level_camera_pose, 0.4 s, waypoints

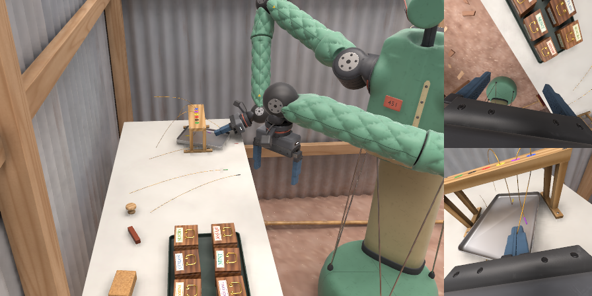R -17 920 1792, -90 42 -7, -8 0 100, 0. L 146 648 1033, 0 100 0, -76 0 65, 110. Camera 1740, 0 49 87, 100 0 0
R496730698410542493492500600000 L537662508500600500424500565110

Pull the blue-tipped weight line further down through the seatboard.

R496730698410542493492500600016 L536662508500600500424500565110
